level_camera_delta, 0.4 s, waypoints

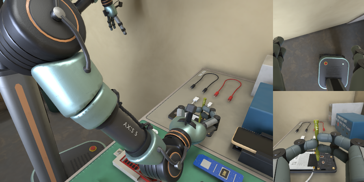R 198 319 431, 62 0 78, 78 -2 -62, 0, tips 0 -10 130, 12 6 131, -12 6 131. L -106 238 1104, 31 93 21, 55 0 -84, 126, tips 0 75 145, 12 -74 147, -12 -74 147. Base. Camera 398, 0 51 86, 100 0 0

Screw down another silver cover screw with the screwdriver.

R499502498500528500500t500516491i500482485m500481482 L500500500 B500500500
